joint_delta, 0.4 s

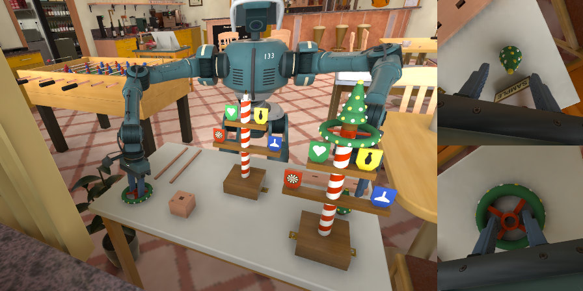R joints 92 47 -115 72 90 -61 -126, 570 -370 18, 16 -8 -98, -45 -89 0, 40. L joints 105 39 -121 72 -71 74 -32, 562 298 108, 0 0 -100, 86 52 -1, 65. Torso joints 281. Base. Camera 1142 64 550, -85 -19 -49, -19 98 -5

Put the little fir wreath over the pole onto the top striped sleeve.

R499499500500499501501482 B500500500
